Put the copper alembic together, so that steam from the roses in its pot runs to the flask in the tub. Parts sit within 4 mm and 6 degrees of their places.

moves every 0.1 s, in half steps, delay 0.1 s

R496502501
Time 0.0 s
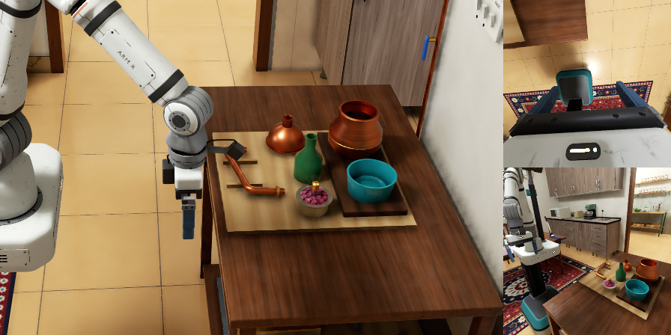C536 R485748552500600499511499401110e405636580

R496494498
R498482497e551498488
R497464500e551480488
R497450500e549470490
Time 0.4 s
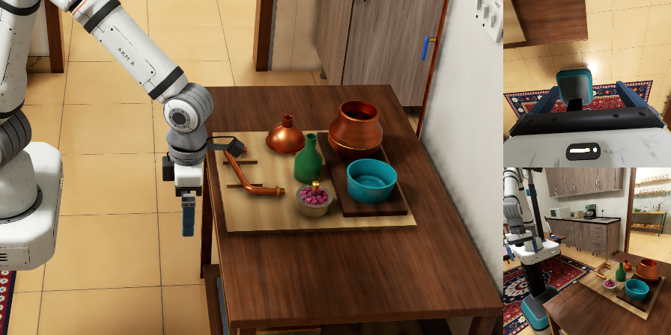C536 R485745552500600499511499401110e405635580

R496450498e547470491
R496452498e549472490
R496458498e553474489
R496460498e553474489
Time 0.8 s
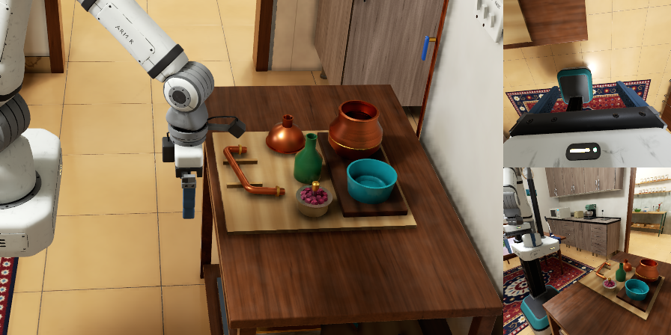C536 R485734552500600499511499401110e404625580

R496468498e558476485
R496480498e561484486
hold
hold
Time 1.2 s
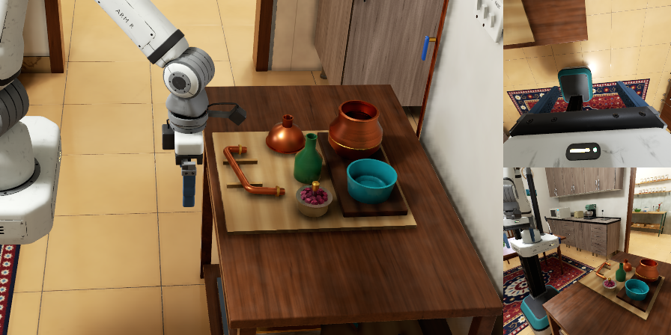C536 R485729552500600499511499401110e405617580

hold
hold
hold
B502500500
B508500500
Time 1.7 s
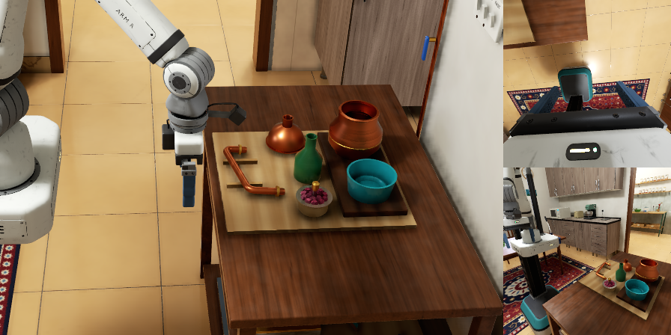C536 R485729552500600499511499401110e405617580

R499500498 B515500500
B522500501
B528500501
B534500501
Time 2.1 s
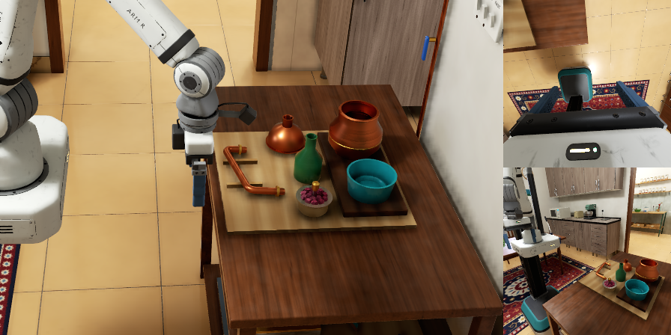C536 R491729553500600499511499401110e411617581

B539500501
B543500502
B544500502
B547500502
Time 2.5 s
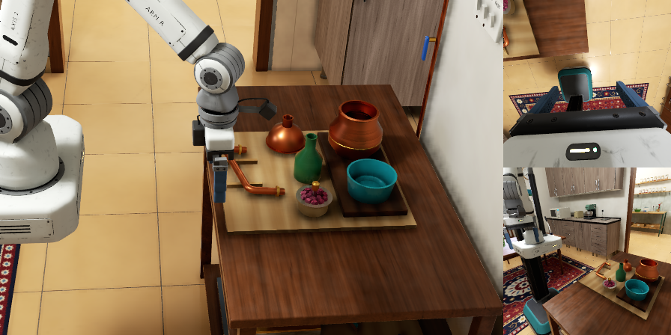C536 R500726553502600499511499401110e430618582

B548500502
B546500502
B543500502
B541500503
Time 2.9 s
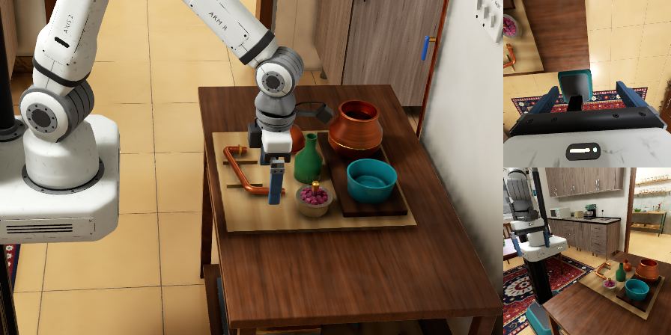C536 R525729557500600499511499401110e452619583

B536500503
B530500503
B524500503
B518500503
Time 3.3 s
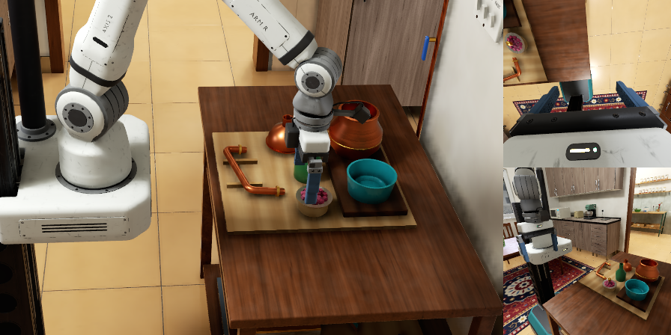C536 R541729559500600499511499401110e467619585

B510501503
hold
hold
hold
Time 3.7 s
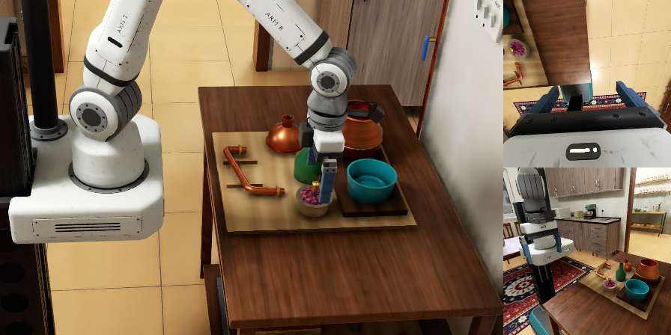C536 R545729559500600499511499401110e472619586

hold
hold
hold
hold
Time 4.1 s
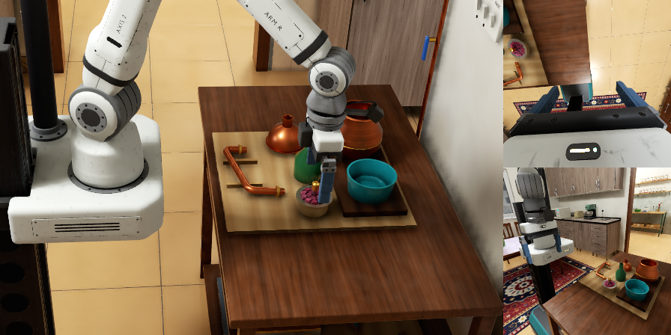C536 R545729559500600499511499401110e472619586

hold
R502516523500500500460 B500500500
R506534550500500500460
R509550575500500500460
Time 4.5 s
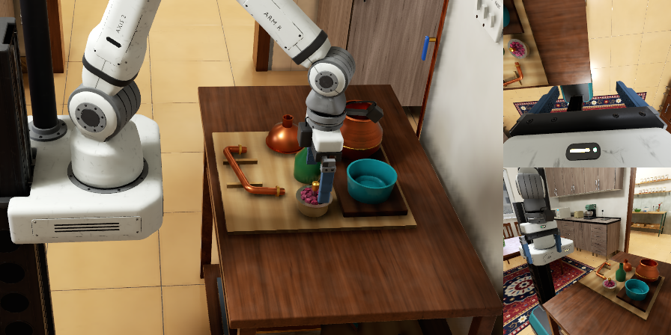C536 R545730561500600499511499401110e473619586

R510558586
R510562593500500500460
R510564596500500500460
R511564595502500499464
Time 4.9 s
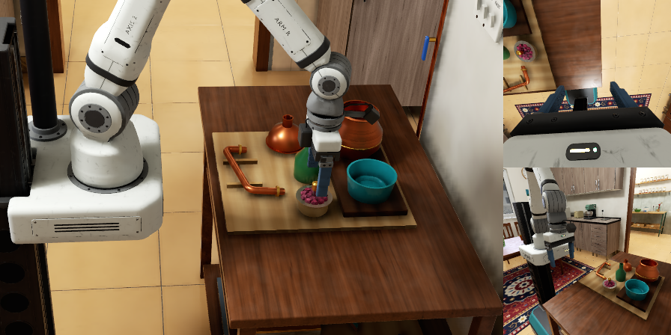C536 R548742578500600499511499401082e480621590

R510564593
R510562593
R511562595
R511564595
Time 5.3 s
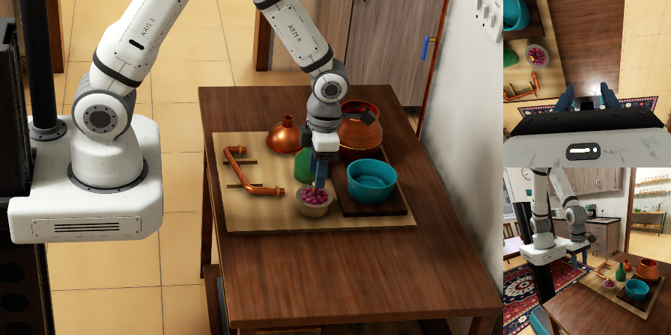C536 R551755598500600499511499401046e490626597

R511564595
R511564595
R511562595501498502500
R512562592
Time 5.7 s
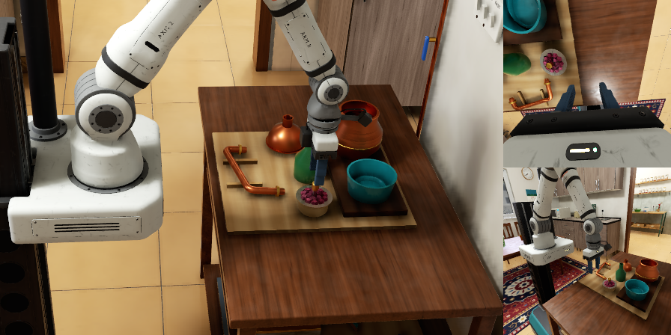C536 R553769618500600499511499401046e501634608

R511560588
R509552577502500499500
R507540561
R505526541
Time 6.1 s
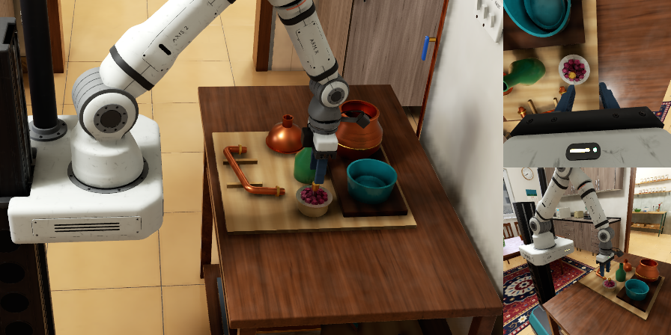C536 R556781636500600499512499401046e509644621

R504516527
R500510514
hold
hold
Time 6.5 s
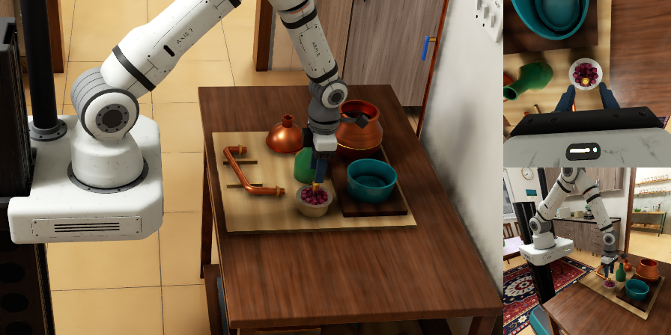C536 R557786643500600500512500401046e512648625

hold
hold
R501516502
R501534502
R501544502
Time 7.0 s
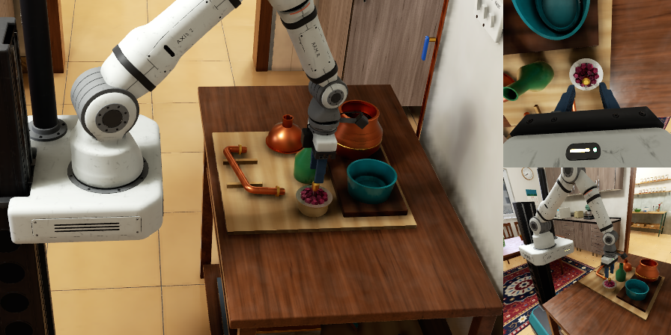C536 R557787643500600500512500401046e512649625

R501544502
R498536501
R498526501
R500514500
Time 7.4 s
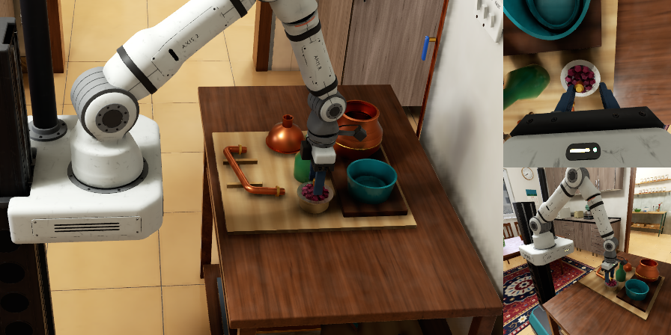C536 R557796643500600500512500401046e517655627

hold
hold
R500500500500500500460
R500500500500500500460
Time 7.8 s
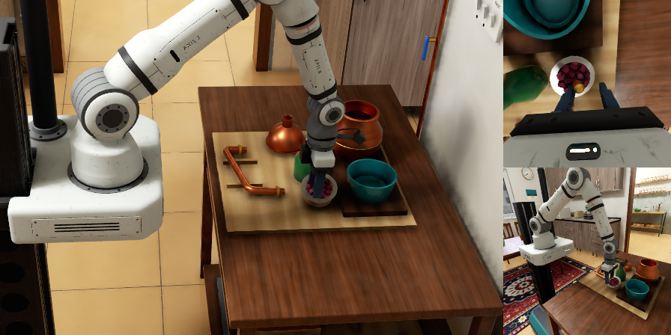C536 R557798644500600500512500401046e518656628

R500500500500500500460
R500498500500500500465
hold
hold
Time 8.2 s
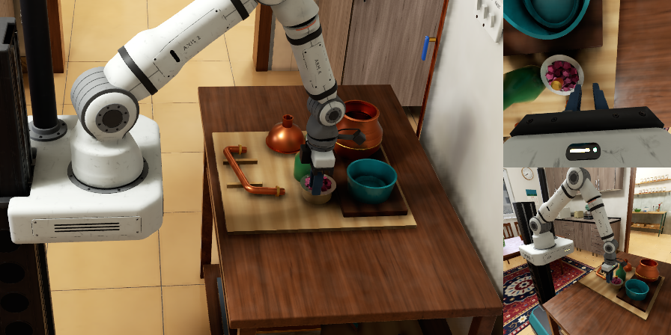C536 R557798644500600500512500401017e518656628

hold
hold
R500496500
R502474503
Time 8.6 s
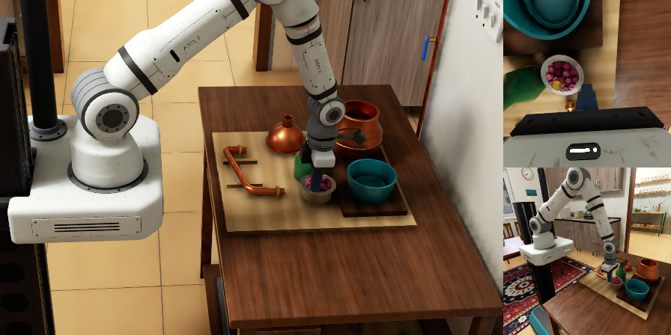C536 R557797644500600500512500401000e517656628

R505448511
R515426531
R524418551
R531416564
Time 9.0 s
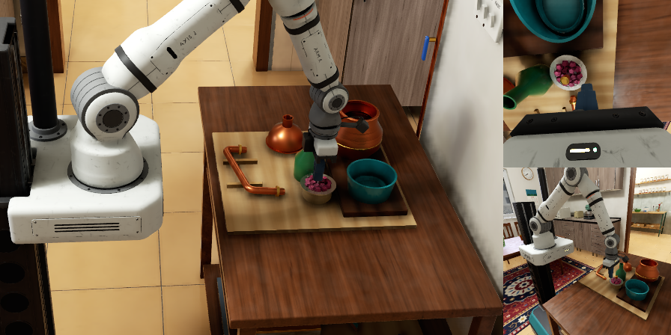C536 R559788646500600500512500401000e513651627

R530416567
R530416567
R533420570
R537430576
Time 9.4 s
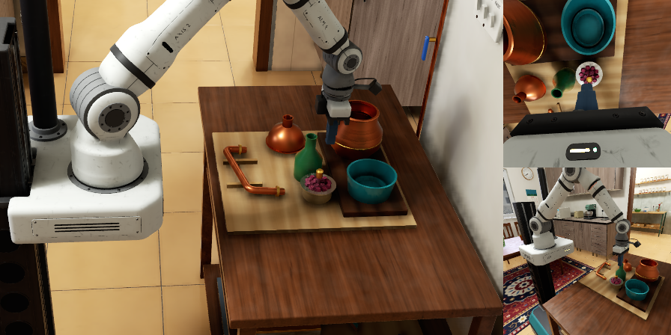C536 R566770660500600500512500401000e507646630

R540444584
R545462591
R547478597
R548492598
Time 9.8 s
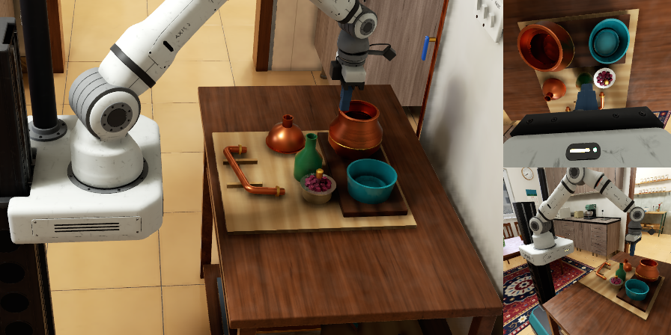C536 R574758677500600500512500401000e507649637

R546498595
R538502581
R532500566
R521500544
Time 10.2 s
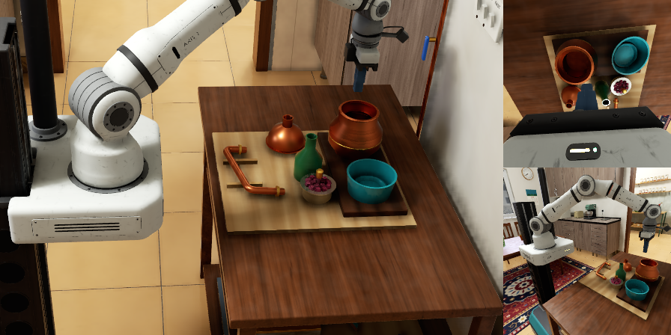C536 R584757696500600499512499401000e513665647

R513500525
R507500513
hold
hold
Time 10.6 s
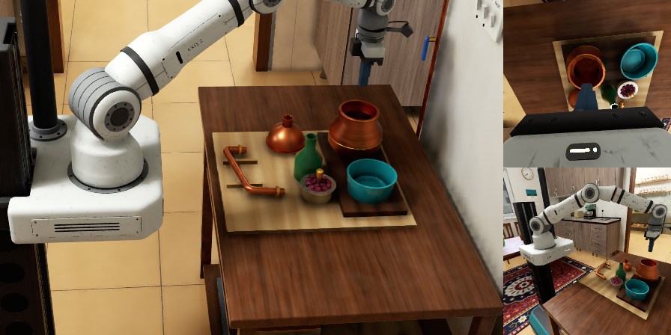C536 R588757703500600500512500401000e515672651

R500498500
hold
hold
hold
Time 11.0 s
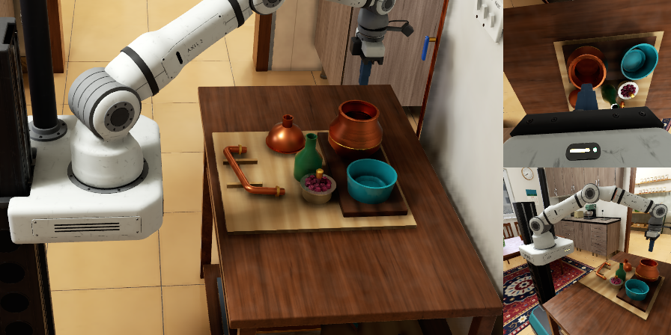C536 R588757703500600500512500401000e515672651

R487508475500500500540
R473516448500500500540
R458522424500500500540
R452528412500500500540
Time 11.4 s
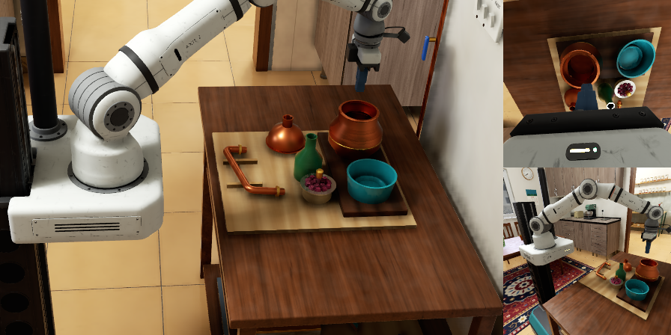C536 R584759696500600500512500401002e514667648

R447532405500500500539
R447532402
R446532404
R448538407
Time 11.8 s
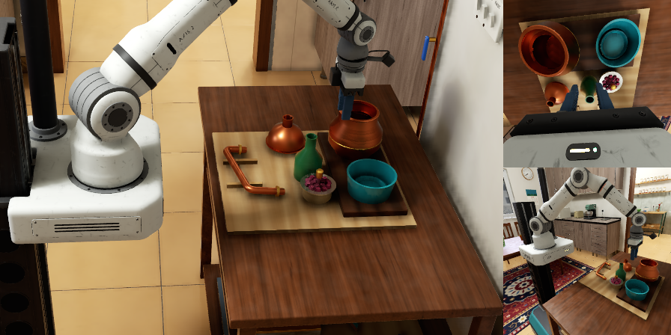C536 R573766677500600500512500401038e509653639

R453548413
R456556421
R468560442
R479558463
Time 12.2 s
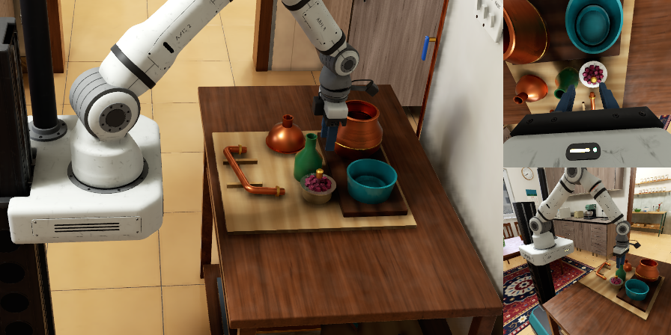C536 R563777659500600500512500401045e508648632

R490546483
R495530493
R502512499
R500504500
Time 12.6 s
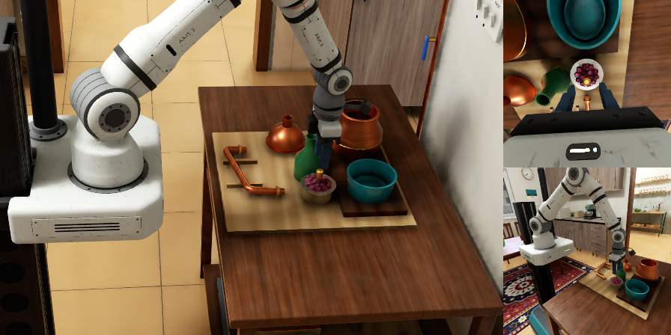C536 R561785656500600500512500401045e511651632

R500502500
hold
hold
hold
R500516500
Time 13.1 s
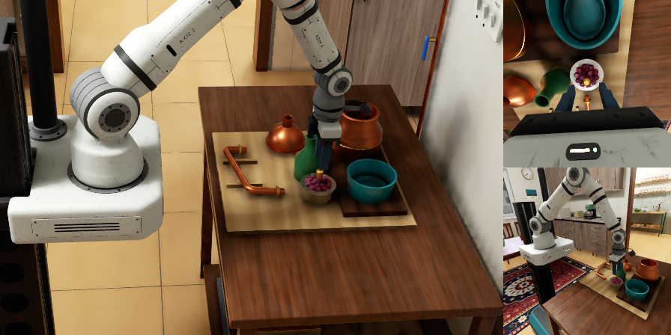C536 R561786656500600500512500401045e512652632

R498534501
R498546501
R500544500
R500536500
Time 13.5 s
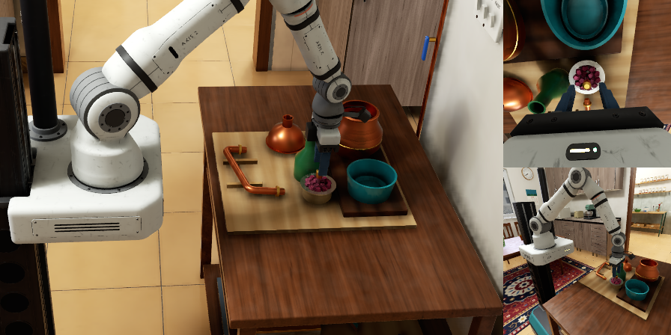C536 R561792656500600500512500401045e514655633

R500528500
R498514501
hold
hold
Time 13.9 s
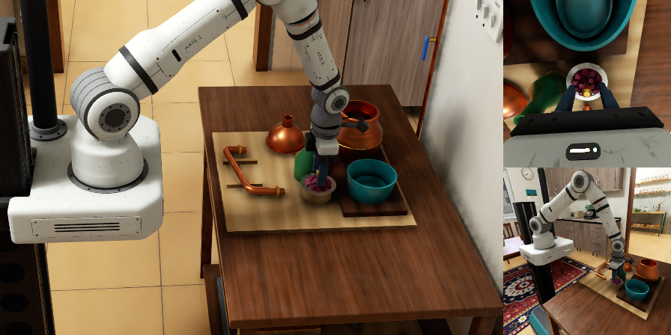C536 R561798656500600500512500401045e517660635

R500500500500500500460
R500500500500500500460
R500500500500500500460
R500498500500500500460
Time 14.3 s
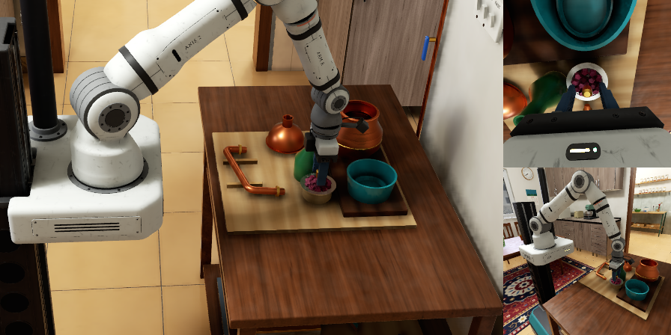C536 R561798656500600500512500401040e517660635

hold
hold
hold
hold
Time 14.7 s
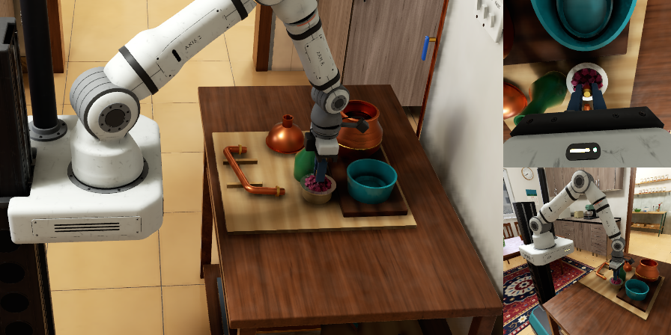C536 R561798656500600500512500401016e517660635

R500496500
R500472500
R500442500
R499412498
R499394498
